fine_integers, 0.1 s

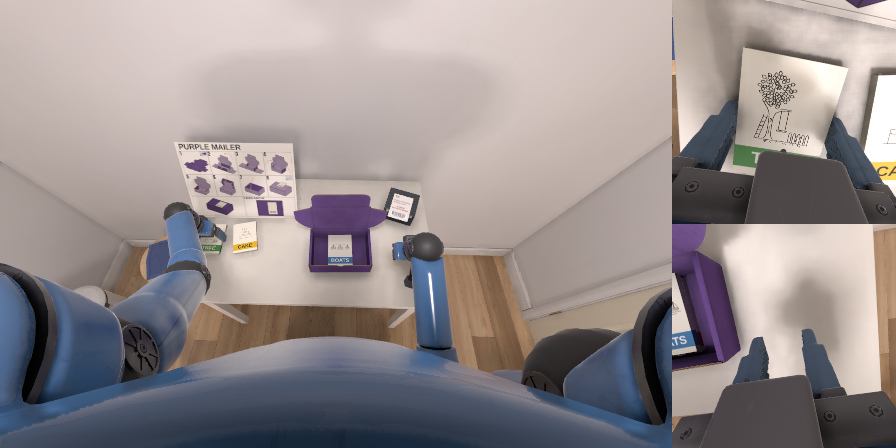R 438 -204 931, 34 1 -94, 3 -100 0, 36. L 536 497 816, 15 1 -99, 1 -100 -1, 88. Base. Camera 97 1 1699, 50 1 -86, 3 -100 0
43817,-20444,93116,-30876,-406,-5488,3641,53623,49727,81598,-31254,-84,-2290,8797,0,0,0

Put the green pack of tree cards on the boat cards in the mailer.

43834,-20422,93112,-30879,-407,-5486,3641,53596,49651,82364,-31263,-84,-2295,8414,-6,8,1
